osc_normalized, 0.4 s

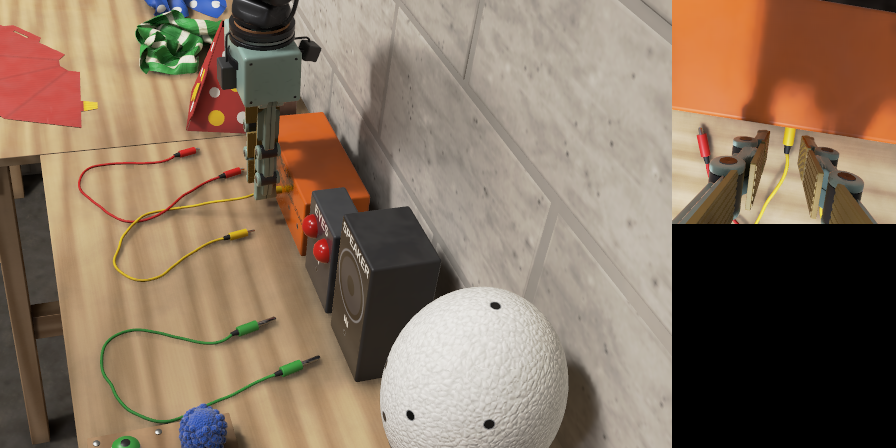R 789 576 67, 4 1 -100, 1 -100 -1, 33. Camera 465 -554 912, 29 73 -62, 95 -31 9

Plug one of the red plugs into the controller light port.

[-0.145, 0.408, 0.078, -0.002, -0.002, 0.323, 0.62]
